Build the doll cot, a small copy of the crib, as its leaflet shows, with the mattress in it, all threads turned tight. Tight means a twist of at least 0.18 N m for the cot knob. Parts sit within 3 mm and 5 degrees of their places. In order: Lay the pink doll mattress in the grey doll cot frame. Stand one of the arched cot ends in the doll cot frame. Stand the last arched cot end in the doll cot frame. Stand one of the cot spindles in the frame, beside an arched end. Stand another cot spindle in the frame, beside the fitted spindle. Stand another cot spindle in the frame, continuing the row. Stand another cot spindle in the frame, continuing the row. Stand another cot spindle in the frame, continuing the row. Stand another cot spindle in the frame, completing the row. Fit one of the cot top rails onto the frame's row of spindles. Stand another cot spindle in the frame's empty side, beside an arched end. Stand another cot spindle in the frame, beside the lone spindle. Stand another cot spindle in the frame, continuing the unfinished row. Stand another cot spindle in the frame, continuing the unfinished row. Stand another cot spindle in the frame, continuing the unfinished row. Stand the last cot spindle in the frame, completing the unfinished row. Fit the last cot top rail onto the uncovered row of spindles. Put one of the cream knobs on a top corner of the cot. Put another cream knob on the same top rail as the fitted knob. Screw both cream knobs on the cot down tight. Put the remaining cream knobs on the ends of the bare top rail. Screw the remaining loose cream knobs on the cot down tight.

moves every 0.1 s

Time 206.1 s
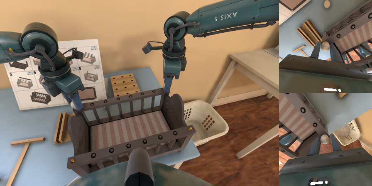C545 R526584342500600500513500599034e581503300 L447585320500600500584500446031e381531283 E500545

R500500499500456499500 L500500500500457500500e499497499
R500500500500446499500 L500499500500447500500
R500501500499443500500 L500499500500445500500
R500500500499444500500 L500500500500446500500e499497499
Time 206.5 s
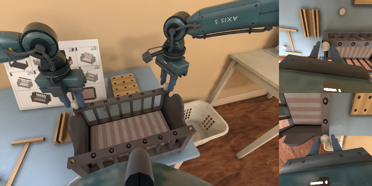C545 R526584342500600500451500587035e584507301 L447585320500600500600500504035e381530283 E500545

R500500500500444500500 L500500500500446500500
R500500500500444500500e504507501 L500500500500446500500
R500501500500443500500 L500500500501445500500e500496499
R499500500500444500500 L500500500501446500500
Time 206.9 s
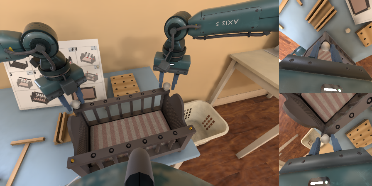C545 R526584342500600500401500514035e586511302 L447585320500600500560500580035e382529282 E500545

R500500499499444499500 L500500500500445499500
R500500500500444499500 L500500500500445499500
R500501500500444500500 L500500500500446500500e499497499
R500500500499444500500 L500500500500446500500
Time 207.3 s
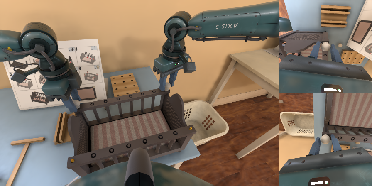C545 R526584342500600501423500437035e588515303 L447585319500600500484500599035e382528282 E500545

R500500499499444500500 L500500500500445500500
R499500500500444500500e502505501 L499500500500445500500e500497499
R500501500500444500500 L500500500501446500500
R500500500500444500500 L500500500501446500500
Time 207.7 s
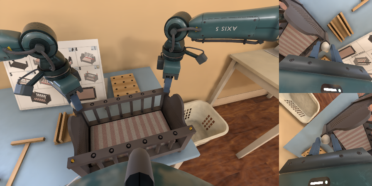C545 R526584342500600500494500400035e589518303 L447585320500600500418500557035e381527282 E500545

R500500500499444500500 L500500500500446500500e501495500
R500500500499444500500 L500500500500446500500
R500500500500444500500 L500500500500446500500
R500501500500444500500e500504501 L500501500500445500500
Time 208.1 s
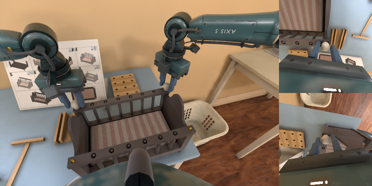C545 R526585342499600500561500421035e590522304 L447585320500600500400500492035e382526282 E500545

R499500500500444500500 L500500500500445500500
R499500500500443500500 L500499500500445500500e500495499
R500500499500443500500 L500499500500446500500
R501500499500443499500 L500500500500445500500
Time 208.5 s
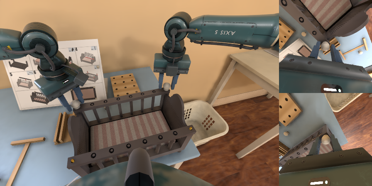C545 R526585342499600500600501501035e590524304 L447585320500600500445500417035e382524282 E500545

R500500500500448499487 L500501500500450500488
R499501500499468500500 L500500500500468500500e501496500
R500500500500493500500 L501500500500493500500
R500500500500522500500e499494499 L500500500500522500495
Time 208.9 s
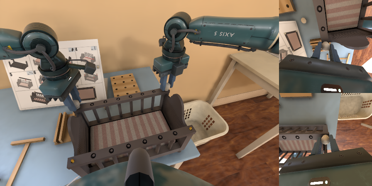C545 R526585342500600500589500546026e590525304 L447585320500600500487500401026e382523282 E500545

R500500500500544500500 L500500500500543500500
R500500500500554500496 L500500500500552500500
R500500500500556500500 L500500500500554500500e500500500
R500500500500556500500 L500500500500555500500
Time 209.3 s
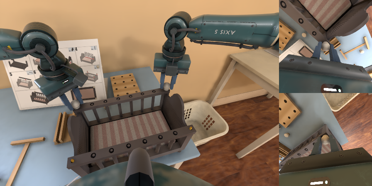C545 R526584342500600499597500477025e590523304 L447585320500600500427500432026e382525282 E500545

R500500500501556500500 L500500500500555500500
R500500500501557500500e498492499 L500500499500555500500
R500500500500556500500 L500500499500554500500
R500500500500557500500 L500500499499555501500
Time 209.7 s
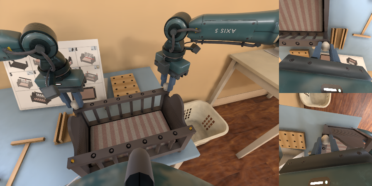C545 R526585342500600500550500413025e589520304 L447585320500600501400500505026e382526282 E500545

R500500500501556500500 L500500499499555501500
R500500501501556500500e498492498 L500500500500555500500e500500500
R500500501501557500500 L500500500500554500500
R500500501501556500500 L500500500500554500500
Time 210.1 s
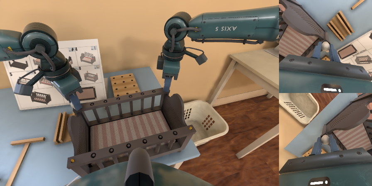C545 R526585342500600500470500405025e588517303 L447585320500600500434500575026e382527282 E500545

R500500501501556500500 L500500500500554500500
R500500501501556500500e497490498 L499500500500555500500
R500500501501557500500 L499500500500555501500
R500500501501556500500 L499500500500554501500e501501501
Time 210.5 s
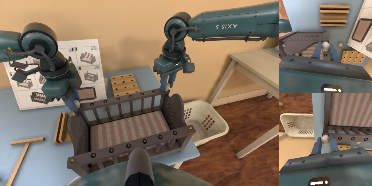C545 R526585342500600500410500456025e587514303 L447585320500600500506500600026e381529282 E500545

R500500501501557500500 L500500500499555501500
R501500501501556500500 L500500500499555500500
R501500501501556500500 L500500500499554500500e500499500
R501500501501556500500e493488498 L499500500500554500500
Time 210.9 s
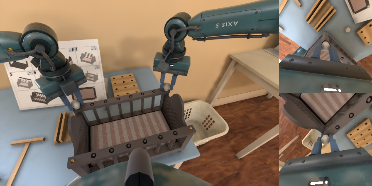C545 R526585342500600500407500536025e586511302 L447585320500600500576500565026e382529282 E500545

R501500501500556500500 L499500500500554500500
R501500501500556500500 L499501500500555501500
R501500501501556500500 L500501500500554501500
R501500502501556500500 L500501500500554501500
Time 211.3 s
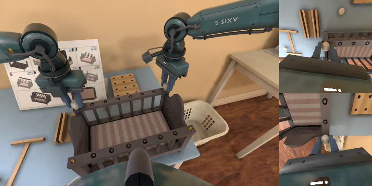C545 R526585342500600500463500593025e584506301 L447585320500600500600500491026e381530282 E500545

R501499502501553500500e491487497 L500501500499551501500e500500500
R501499502500534500500 L500500500499533500500
L500500500500513500500
hold
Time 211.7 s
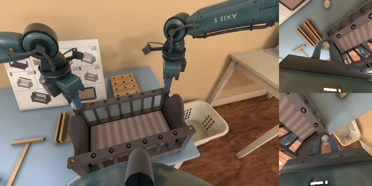C545 R526585342500600499512501599025e581503300 L447585320500600500584500445026e381530283 E500545

hold
R501499501501499499510 L500500500500499500510
R501499501501494499500 L500500500500494500509
R500500500500475500500 L500500500500476500500
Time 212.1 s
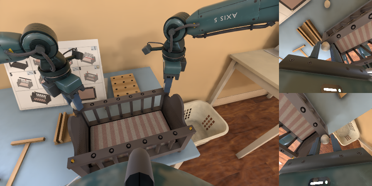C545 R526585342501600500512500599034e581503300 L447585320500600500584500446033e381530282 E500545

R500501500499456500500 L500500500500457500500
R500501500499446500500 L500500500500448500500
R500500500500443500500 L500500500500446500500e501495500
R500500500500444499500 L500500500500446500500
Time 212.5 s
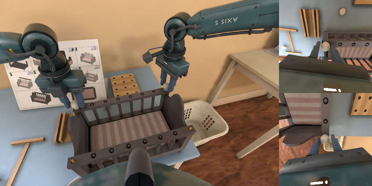C545 R526585342500600500442500581035e584508301 L447585319500600500599500514035e381530282 E500545

R500500500500444499500 L500500500500445500500
R500500500499445500500e504508502 L500500500500446500500
R500500499499444500500 L500500500501445500500
R499500499500443500500 L500500500501445500500
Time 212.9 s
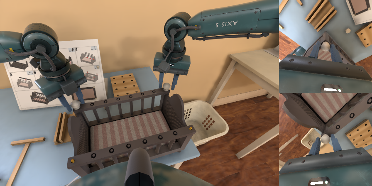C545 R526585342500600500401500513035e586512302 L447585320500600500559500581035e382529282 E500545

R499501500500443500500 L500500500500445499500e499496498
R500501500500444500500 L500500500500445499500
R500500500500444500500 L500500500500446500500
R500500500499443500500e502506501 L500500500500446500500
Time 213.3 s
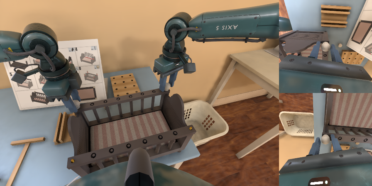C545 R526585342499600500423500436035e588516303 L447585319500600500483500599035e381528282 E500545

R500500500499444499500 L500500501501446500500
R500500500500444500500 L500500500501445500500e500495499
R500500500500444500500 L500500500500445500500
R500500500500444500500 L500500500500445500500
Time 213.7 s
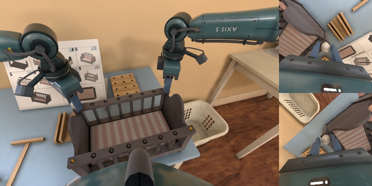C545 R526585342500600500494500400035e589519303 L447585320500600500418500557035e382527282 E500545

R500501500500444500500 L500500500500446500500
R500500500499443500500e501505501 L500500500500445500500e501496500
R500500499499444500500 L500500500500446500500
R499500500500444500500 L500500500501446500500
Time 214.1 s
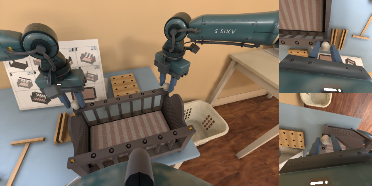C545 R526585342500600499569500428035e589521304 L447585320500600500402500481035e382526282 E500545

R500500500500444500500 L500500500500445500500
R500500500500444500500e500504501 L500500500500445500500e501495500
R500500500500443500500 L500500500500445500500
R500500500500443500500 L500499500501446500500
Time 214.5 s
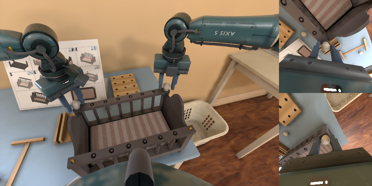C545 R526585342500600500600500501035e590524304 L447585320500600500445500417035e382525282 E500545

R500500500500448499487 L500500500500450500488
R500501500500468499500 L500500500500468500500
R499500500500493500500 L500500500500493500500
R500500500500522500500e499495499 L501500500500522500500e500498500
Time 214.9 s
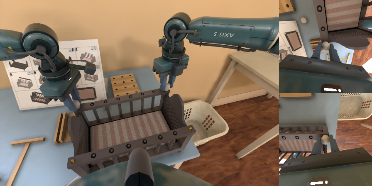C545 R526585342500600500589500546026e590526305 L447585320500600500487500401026e382524282 E500545

R500500500500544500500 L500500500500543500500
R500500500500554500496 L500500500500552500495
R500500500500556500500 L500500500500554500500
R500500500500556500500e499494499 L500500500499555500500e499501500
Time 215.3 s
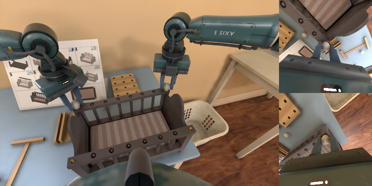C545 R526585342500600500599500487026e590523304 L447585320500600500434500425025e382525282 E500545

R500500500501556500500 L500500500499555500500
R499500500501556500500 L500500500500554500500
R499500500501557500500 L500500500500554500500
R499500500501556501500e499492498 L500500500500554500500
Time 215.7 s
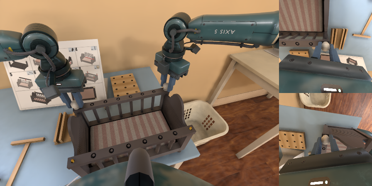C545 R526585342500600500558500419026e589521304 L447585320500600500400500495025e382527282 E500545

R500500500501556501500 L500500500500555500500e500500500
R500500500500556501500 L500500500500554501500
R500500500500557500500 L500500500500555501500
R500500501500556500500 L500501500500554500500
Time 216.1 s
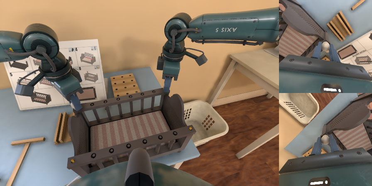C545 R526585342499600500480500402026e589518303 L447585320500600500426500567025e382527282 E500545

R500500501501556500500 L500501500500554500500e499501499
R500500501501556500500e496490498 L499501500500555500500
R500500501501556500500 L499501500499555500500
R500500501501556500500 L499501500499554501500
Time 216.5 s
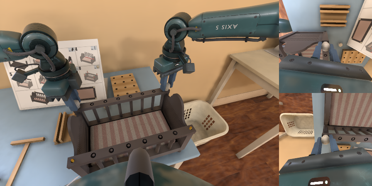C545 R526585342499600500410500456025e587514303 L447585320501600500506500600025e381528282 E500545

R500500501500557500500 L499501500500555501500
R501500501500556500500 L500501500500554500500e500501500
R501500501501556500500 L500501500499554500500
R501500501501557500500e493487498 L500501500499555500500
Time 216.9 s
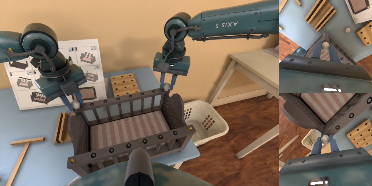C545 R526585342500600500407500536025e586511302 L447585320500600500576500566025e381529282 E500545

R501500501500557500500 L499501500500555501500
R501500501500556500500 L499501500500554500500
R501500501500556500500 L500501500499554500500
R501500501501556500500 L500501500499554501500e500501501
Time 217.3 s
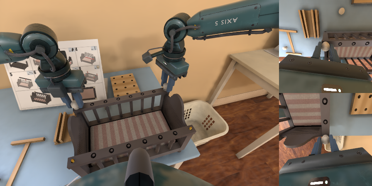C545 R526585342500600500453500589025e584507301 L447585320501600500600499502025e381531282 E500545

R501500501501552499500 L500501500500551501500
R501500501500533500500 L500501500500533500500
R501500501500513500500 L500501500500513500500
hold
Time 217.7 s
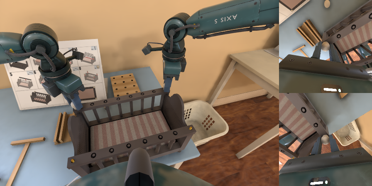C545 R526585342500600500512500599025e582504300 L447585320500600500584500446025e381531283 E500545

hold
R501500501500499499510 L500501500500499500510
R501500501500495499500 L500501500500495500500
R501500501500476500500 L500500500500477500500
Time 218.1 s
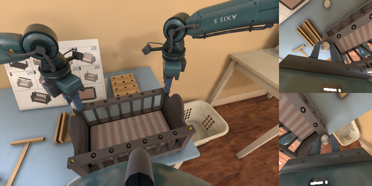C545 R526585342501600500510500600034e582504300 L447586320500600500585500448035e381531282 E500545

R500500500500457500500 L500499500500458500500e501495500
R500500500500448500500 L500500500500448500500
R500500500499447499500e504508502 L500500500501447500500
R500501500499446499500 L500500500501447500500
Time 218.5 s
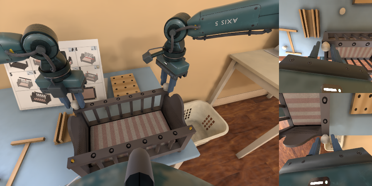C545 R526585342500600500445500583035e584508301 L447586319500600500599500513035e381530282 E500545

R499500500500446500500 L500500500500447500500
R500500500500446500500 L500500501500447500500e500496500
R500500500500447500500 L500500500500448500500
R500501499499446500500 L500500500501448499500
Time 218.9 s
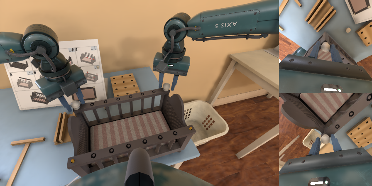C545 R526585342500600500402500519035e586512302 L447586320500600500562500578035e381529282 E500545

R500501499499446500500 L500500500500447499500
R500500500500446500500e502506501 L500500500500447500500e501496500
R500500500500446500500 L500500500500447500500
R500500500500446500500 L500500500500447500500
